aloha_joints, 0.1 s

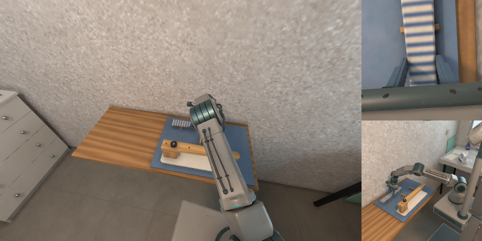R joints -36 68 -32 67 64 62 68, 657 308 40, -6 40 -92, 99 12 -1, 47. Torso joints 580. Base. Camera 0 174 772, 66 21 -72, 30 -95 0
[-0.633, 1.192, -0.564, 1.165, 1.121, 1.075, 1.188, 0.43, 0.580, 0.000, 0.000, 0.000]

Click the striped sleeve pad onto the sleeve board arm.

[-0.638, 1.155, -0.572, 1.178, 1.102, 1.095, 1.202, 0.34, 0.580, 0.000, 0.000, 0.000]
